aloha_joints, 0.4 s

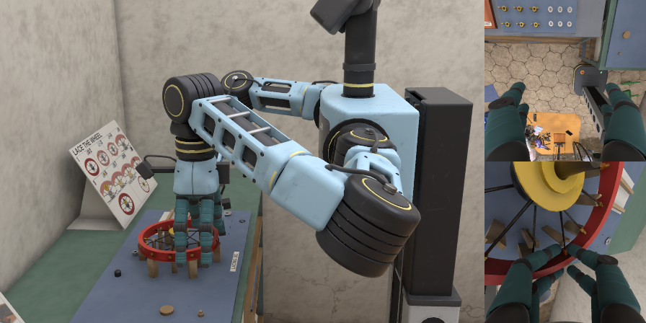R joints 99 26 -128 110 -99 90 -21, 395 -220 90, 1 -57 -82, 24 -80 55, 7, tips 19 -13 130, 19 10 130, -19 10 130, -19 -10 130. L joints 98 88 -71 127 -72 111 -47, 332 341 333, 0 0 -100, 0 -100 0, 112, tips 19 66 131, 19 -66 131, -19 -66 131, -19 66 131. Torso joints 754. Base. Camera 201 1058 683, 8 -95 -30, -100 -8 -2
[1.714, 1.536, -1.237, 2.222, -1.265, 1.944, -0.827, 1.00, 0.019, 0.066, 0.131, 0.019, -0.066, 0.131, -0.019, -0.066, 0.131, -0.019, 0.066, 0.131, 1.731, 0.462, -2.234, 1.912, -1.727, 1.565, -0.362, 0.06, 0.019, -0.013, 0.130, 0.019, 0.010, 0.130, -0.019, 0.010, 0.130, -0.019, -0.010, 0.130, 0.754, 0.000, 0.000, 0.000]

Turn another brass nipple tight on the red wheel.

[1.716, 1.535, -1.236, 2.221, -1.263, 1.945, -0.826, 1.00, 0.019, 0.066, 0.131, 0.019, -0.066, 0.131, -0.019, -0.066, 0.131, -0.019, 0.066, 0.131, 1.687, 0.343, -2.269, 1.868, -1.760, 1.660, -0.185, 0.01, 0.019, -0.010, 0.131, 0.019, 0.006, 0.129, -0.019, 0.006, 0.129, -0.019, -0.006, 0.129, 0.754, 0.000, 0.000, 0.000]
